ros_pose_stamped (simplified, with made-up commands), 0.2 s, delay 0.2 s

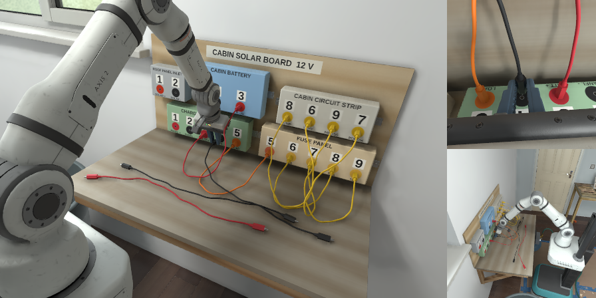R 713 91 69, 41 8 -91, -19 98 0, 15. Camera -70 -435 547, 75 47 -48, 55 -83 6
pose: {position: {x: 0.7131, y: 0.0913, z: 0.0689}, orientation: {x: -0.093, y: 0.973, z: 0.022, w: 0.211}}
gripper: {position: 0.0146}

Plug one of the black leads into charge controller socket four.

pose: {position: {x: 0.7165, y: 0.0920, z: 0.0663}, orientation: {x: -0.071, y: 0.975, z: 0.017, w: 0.210}}
gripper: {position: 0.0000}
